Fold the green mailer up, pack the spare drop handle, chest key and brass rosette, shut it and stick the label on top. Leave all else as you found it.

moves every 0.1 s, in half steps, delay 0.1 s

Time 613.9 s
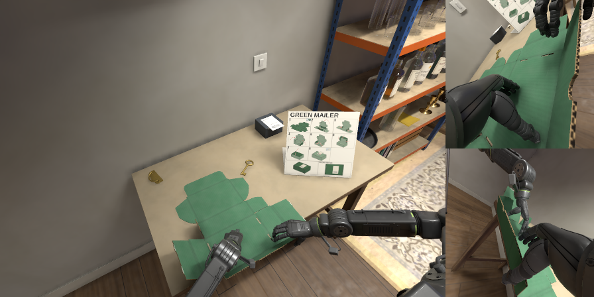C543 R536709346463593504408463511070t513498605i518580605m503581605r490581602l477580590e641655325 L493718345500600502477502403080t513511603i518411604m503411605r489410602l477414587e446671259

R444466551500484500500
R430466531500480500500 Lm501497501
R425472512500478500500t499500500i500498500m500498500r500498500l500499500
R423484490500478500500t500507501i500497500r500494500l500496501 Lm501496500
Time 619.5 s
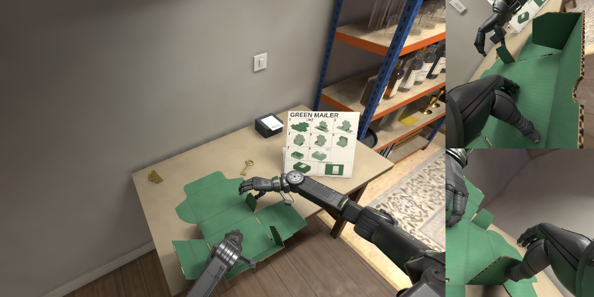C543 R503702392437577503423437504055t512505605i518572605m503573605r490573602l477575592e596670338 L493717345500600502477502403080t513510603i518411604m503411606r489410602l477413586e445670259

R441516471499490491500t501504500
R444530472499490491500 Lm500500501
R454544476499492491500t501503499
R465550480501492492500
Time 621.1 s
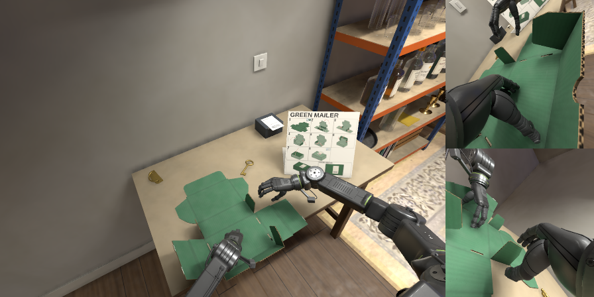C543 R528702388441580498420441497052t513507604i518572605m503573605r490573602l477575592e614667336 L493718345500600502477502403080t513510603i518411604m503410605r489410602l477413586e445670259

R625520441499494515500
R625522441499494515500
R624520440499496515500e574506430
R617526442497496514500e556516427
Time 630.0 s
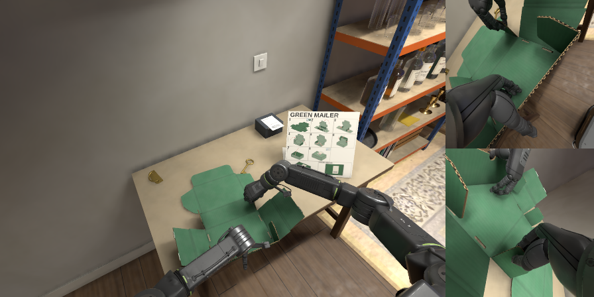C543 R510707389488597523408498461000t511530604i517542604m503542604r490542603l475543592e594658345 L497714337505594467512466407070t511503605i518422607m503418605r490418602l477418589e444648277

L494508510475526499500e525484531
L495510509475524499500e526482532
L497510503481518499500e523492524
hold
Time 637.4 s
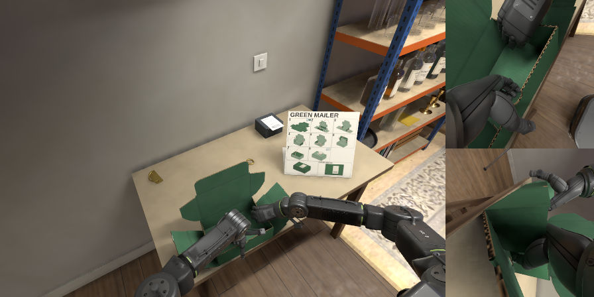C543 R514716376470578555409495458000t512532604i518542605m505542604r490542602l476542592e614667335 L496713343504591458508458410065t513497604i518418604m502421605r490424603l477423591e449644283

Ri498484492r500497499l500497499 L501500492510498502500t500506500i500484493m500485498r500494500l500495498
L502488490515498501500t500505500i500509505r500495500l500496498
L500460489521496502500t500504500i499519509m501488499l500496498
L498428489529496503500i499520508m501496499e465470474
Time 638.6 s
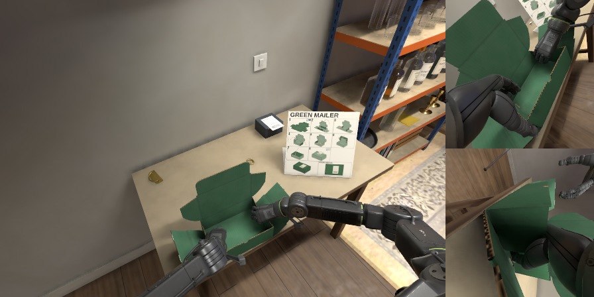C543 R514716376470578554409495458000t512532604i517542605m505542604r489541602l476541592e614666335 L478690333503600505494505400074t512503604i518418605m503416605r490417603l476418589e425632253

L396464452527538496500t500495501i500504500m500503500
L398466454527538496500t500502499i500500499m500501499r500501500l500501500
L403476463528532494500t500499500i500499500
L408486471529528492500t500502500i500499500m500501500r500500499l500499500
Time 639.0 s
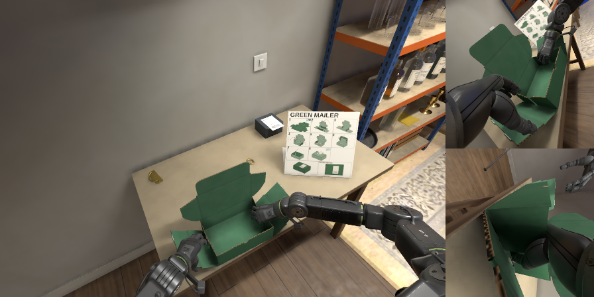C543 R514716376470578554409495458000t512532604i517542605m505542604r489541602l476541592e614667335 L461684325509598519471521407068t513500605i518420606m503417605r490418603l476418589e421627229

Rt511529484i499483490r501496498 L412504477530524490500t500501500m500502500r500501500l501502501
L411518481531524486500l500501501
L413532481535524481500t500498500r500501500e513578477
L416538485538524480500t500501500m500501500l500498499e515586495
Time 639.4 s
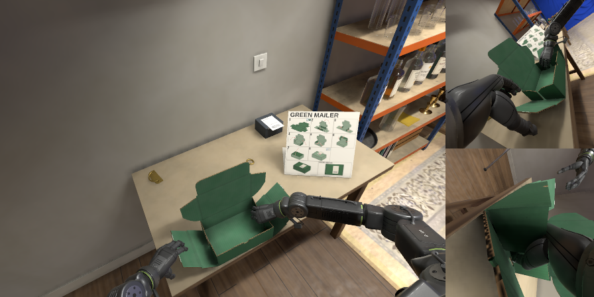C543 R514717376470579554409495458000t512532604i517542605m505542604r489541602l476541592e614667335 L445684321519593533458538417070t512502605i518419606m503418605r490419602l477419589e421630218

L427554489538522480500t500498500i500501500m500501500r500501500l501500500e520600516
L442574495535518481500t500494500i500503500m500503500e526610538
L467600502531514482500t500488501i500506501m500504501e539626554
L486620508526510482500t500502500i500500499m500500501l499500500e555632568
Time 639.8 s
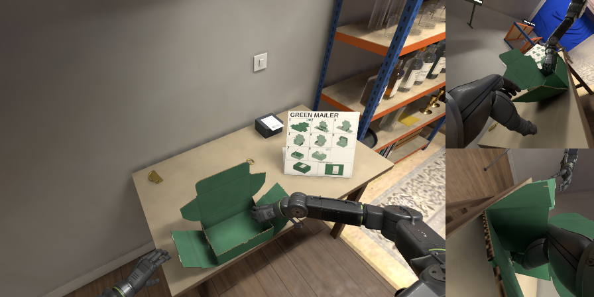C543 R514717376471578555409495458000t512532604i517542604m505542604r489541602l476541592e614667335 L430695320536579549454561436064t513498605i518421606m503421605r490420602l477419589e426651221

L502602507516506487500i500498499m500499500e552608561
L509562504i500497499
L511522500t500503499
L507502498500500500500
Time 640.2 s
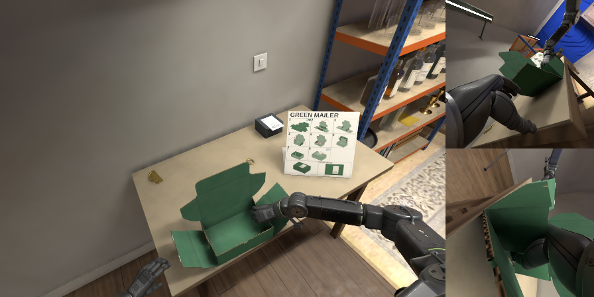C543 R514717376471578555409495458000t512532604i517542604m505542604r489541602l476541592e614667335 L429710321544571555457570444067t512500605i518421605m503421605r490420602l477420590e432663228

hold
hold
L519486507
L540472518e506510490
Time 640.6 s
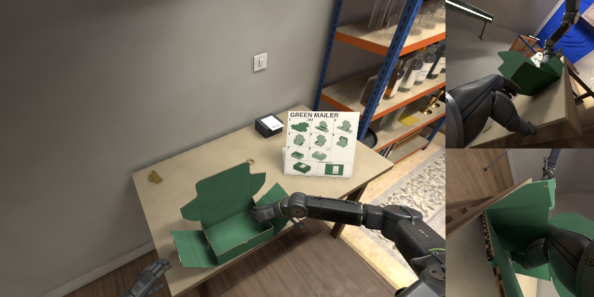C543 R514717376471578555409495458000t512532604i517542604m505542604r489541602l476541592e614667335 L430710321544571555457571444068t512501604i518420605m503420605r490420602l477420590e432664228

L557458524e510516485
L562450528500502500500e514520486
L562448528e514520492
L561446530502504501500e513518501
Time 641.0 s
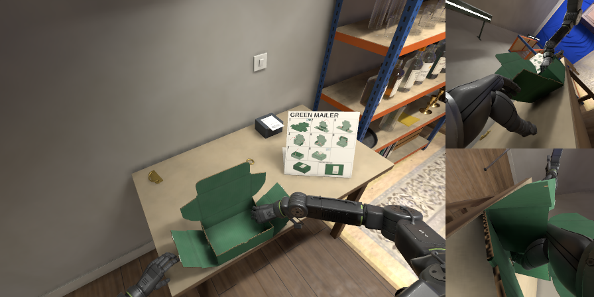C543 R514717376471578555409495458000t512532604i517542604m505542604r489541602l476541592e614667335 L438705324544571555456570444068t512501604i518420605m503420605r490420602l477420590e433665225

Rt510529485r501497499l499498500 L561450530503504499500
L565458531501506498500
L569466533500506500500
L573474534500506500500
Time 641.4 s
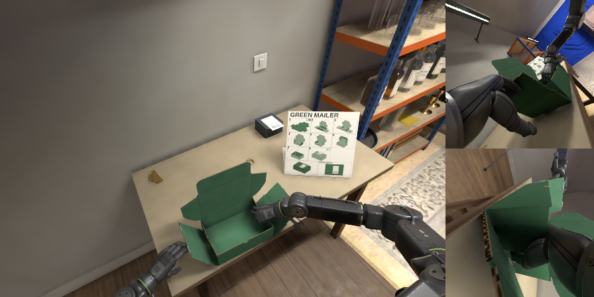C543 R514717376470579554409495458000t512532604i517542604m505542604r489541602l476541592e614667335 L448697330545571554455570445068t512501604i518421605m503420605r490420602l477420590e434667225

L572482536502506501500i500499500
L572490536502508501500e509512538
L572504536500512500500e514516546
L569514537500514500500i500500501e519518552
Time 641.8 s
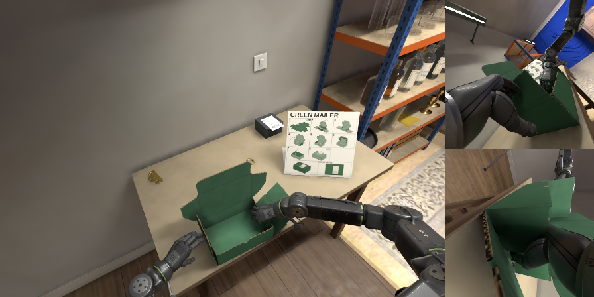C543 R514717376470579554409495458000t512532604i517542604m505542604r489541602l476541592e614667335 L461694336547571552453570447068t512501604i517420605m503420605r490420602l477420590e436669230

L560526534497516501500
L549536528496516505500t500498500i501501500m500501500l500501500
L535534520488514515500t500495501i500501500r500502500
L523524513480508524500t500490501i500504500m500502500r500503500l500501501
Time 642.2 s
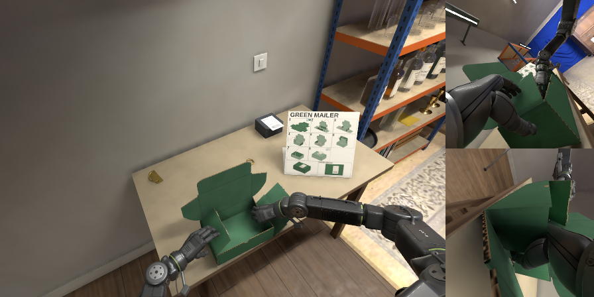C543 R514717376471579554409495458000t512532604i517542604m505542604r489541602l476541592e614667335 L471698342551572547448570451067t512501604i517421606m503420605r490420602l477421590e439671239

L513512509474504533500t501484500i500508500m500505500
L510506508473504537500t501480499i500510501m500506500r500504500l500501500
L508506507472504539500t501489499i500505500m500503500r500504500l500502501
L508508507475502542500t500495500m500503500r500506500l500505501
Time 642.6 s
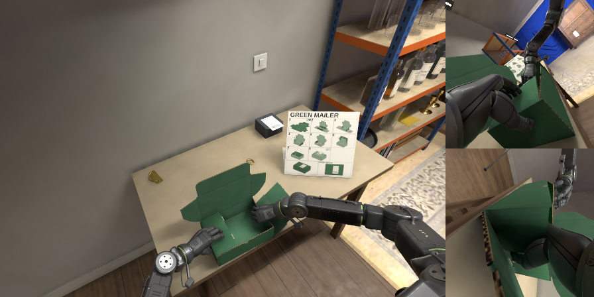C543 R514717376471579554409495458000t512532604i517542604m505542604r489541602l476541592e614667335 L474702343540585535435553445055t512492605i517425606m503423605r490423602l477423591e436666245

L507510505477502543500m500503500r500506500l500505501e482448540
L507512505479502543500
L504514506480502540500t500495499i500504500m500504500l500502500
L502514507483504538500t500495499r500504500l500503500
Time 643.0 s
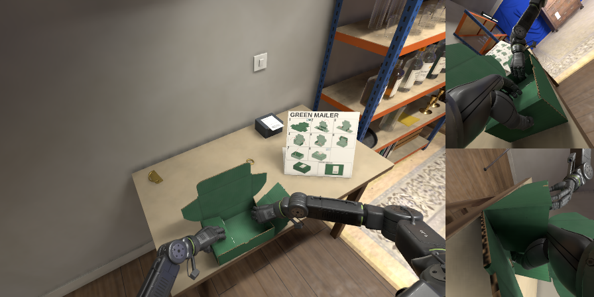C543 R515717376471579554409495458000t512532604i517542605m505542604r489541602l476541592e614667335 L474704344518596521424527441049t513489605i517428606m503427605r490430602l477428592e432657251

L498512510486504537500t500494499i500504500m500504500r500504500l500504500
L496512509488504538500t500494499i500504499m500504500r500505500l500505500
L494512510490504537500i500504500m500504500r500501500
Rt509528485i498482490l499497499 L492512510492506533500t500494500i500504500m500504500r500501500l500503500
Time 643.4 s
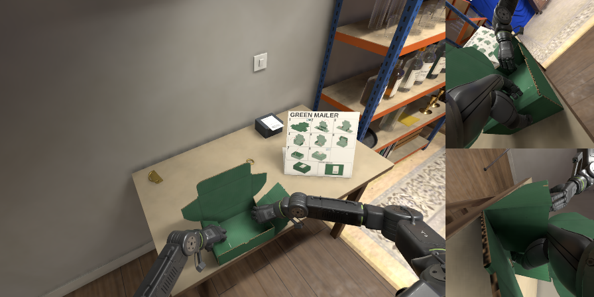C543 R515717376471579554409495458000t512532604i517542605m505542604r489541602l476541592e614667335 L473707345495599512419504441041t513485604i517432605m503431605r490434602l477433592e433652258

L492510510492506527500t500495500m500504500r500501500l500503500
L491510507493506523500t500495500i500504500m500504500l500503500
L492510505497506518500t499496500i500504500m500504500l500503500
L489514506499506513500t499495499i500504500m500504500r500501500l500503500
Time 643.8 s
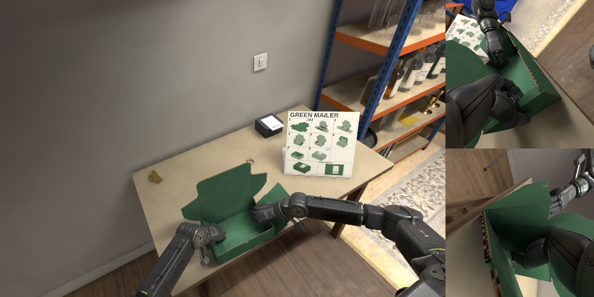C543 R515717376471579554409495458000t513532604i518542605m505542604r489541602l476540592e614667335 L471709347478597508418486444033t513481604i518435605m503435605r490435602l477437592e435649264

L486518508507508498500i500504499l500503500
L484524507517508483500t500496499i500505499m500503500l500504500
L485520505519504479500m500503500r500501500
Lt501497500
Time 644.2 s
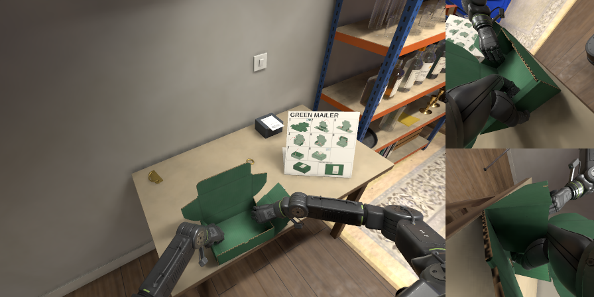C543 R515717376471579554409495458000t513532604i518542605m505542604r489541602l476541592e615667335 L469713348480597514415490448024t513476603i518440605m503439605r490436602l477441592e435652262

Lt501496500i500503500m500503500r500501500
L498500499503500499500t501495499i500504500r500502500l500501500
Lt500494499i500505500m500503500l500502500
Lt500493498i499506499m500504499l500503500
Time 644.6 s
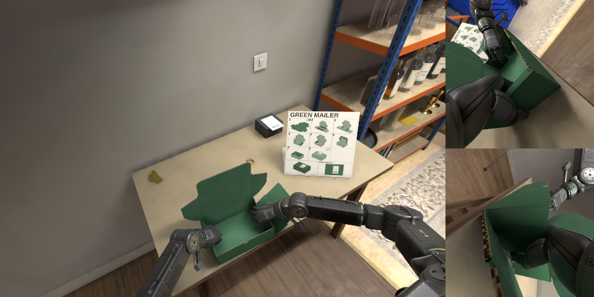C543 R515717376471579554409495458000t513532604i518542605m505542604r489541602l476540592e615667335 L468714349484597518415495447019t513473603i518442605m503441605r490437602l477442592e435653261

Lt500492498i499506499m500504499r500502500
Lt501491497i499506499m500504499l500503500
Lt501490497i500505499r500502499
Lt501489496i500505498m500504499r500502499
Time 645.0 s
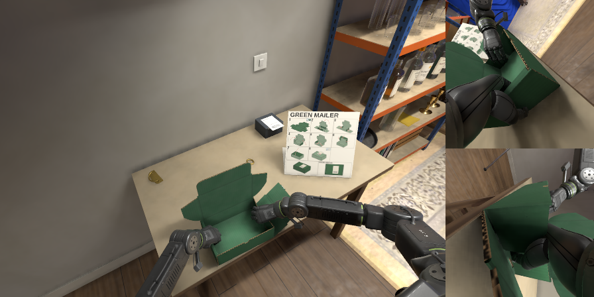C543 R514717376471579554409495458000t513532604i518542605m505542604r489541602l476540592e614667335 L468714349484597518415496447012t513471603i517447604m503445604r490439602l477445592e435653261

Lt501488496i500505499r500502500l500502500
Lt501487495m500503499l500502499
Rt508528486m499494497l500497499 Lt501486495i500505499m500503500r500501500l500502499
Lt502485494i500505498r500502500l500502499
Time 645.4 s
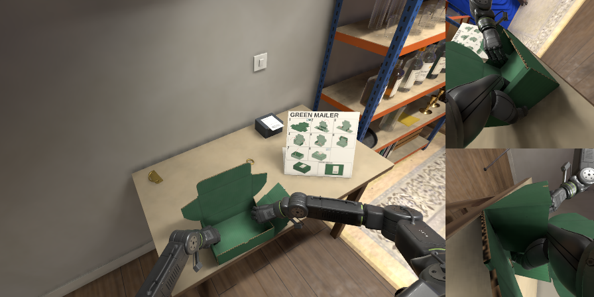C543 R514717376471579554409495458000t513532604i518542605m505541604r489541602l476540592e615667335 L468714348484597518415495447007t513469602i517450604m503448604r490441602l477447592e435653261

Lt502484494i500506498m500504499r500502500
Rm500497499 Lt502483493i500507498r500502500
Rm501499500 Lt502482492m500505498r500503499
Lt502480491i500508497
Ri497481489m501497499 L506498500505504491500t502479490i499509496m500506498
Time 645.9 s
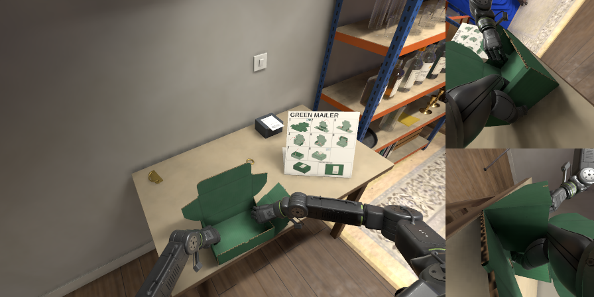C543 R514717376471579554409495458000t513532604i518542605m503542604r489540602l476540592e615667335 L468714349484597518415495447005t513468603i518451604m503449604r490444602l477447592e435653261

Rm501495498 L504500500514508480500r500501500
L503502499524512471500t502480491i499508497
L501504498528512466500m501505498
R501504496500500500500 L501510498524510471500t503482492i500507498r500501500l501502500
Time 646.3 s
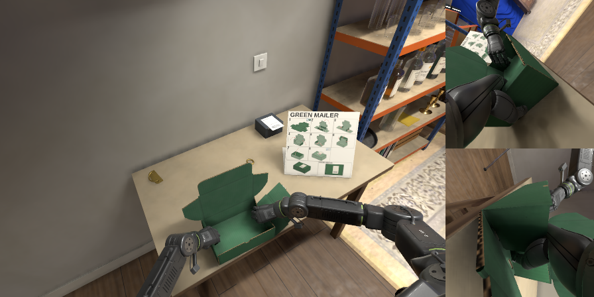C543 R515717377471579554409495459000t513532604i518543605m504542605r490540602l477540592e615667335 L468715349494597524413507451004t513467602i517451604m503449604r490446601l476447592e435656258

Rt507527486i498480489m500495497l499499499 L504516501517506479500
L506522502509504487500t503483493
L507528503i500508497l501502500
L506534500m500504499
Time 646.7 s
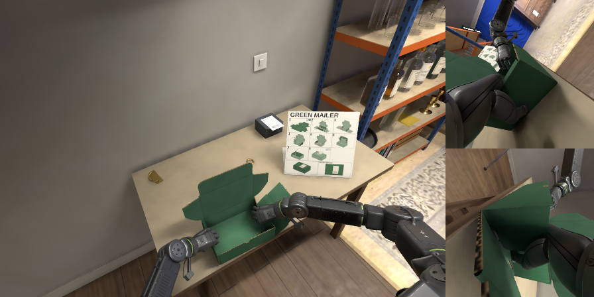C543 R515717376471578555409495459000t513532604i517543605m504542605r490540602l476540591e614667335 L468715349508593535413524457004t513468602i517452604m504450604r490447601l476444592e437662254

Ri498479488l499499500 L506538500
L506538500
Ll502503499
Ll502502499
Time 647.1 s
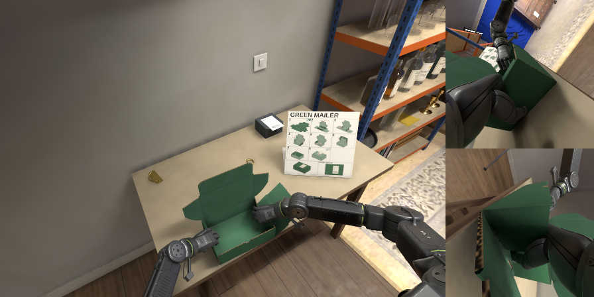C543 R515717376471578555409495459000t513532604i518543605m503542605r490540602l476540591e614667335 L469716349509593536413525458004t512469603i517453604m504451604r490447601l475443592e437663255

hold
Ll501501500
Rt507527486r500499500l501499500 Ll501501500
hold
Lt504482493l502501500
L506528502t503485494i500505498m500502499e509510504
Rt506527486r501498499 L506518502t503487495i500504498
L506514502t503488496i500503499m500501499l501501500
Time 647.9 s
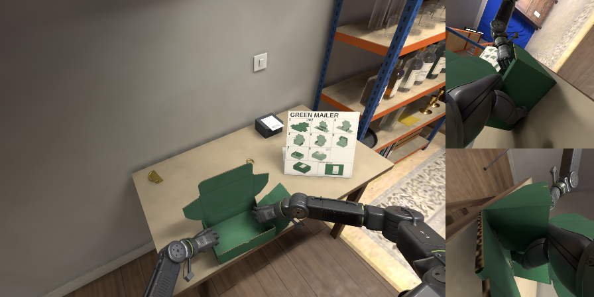C543 R515717376471578555409495459000t513532604i518543605m503542605r489540602l477540592e614667335 L469716349509593536413525457004t511469602i518452604m504450604r490447601l476442591e437663255

hold
Lt503489497r500499501
Rr500499500 Li500503499m500501500
Lt502489497
Lr500501500
L506510502t504480492i499507497m500504498r500503499
L507504503t505473487i499511495m500506497r500504499l501502500
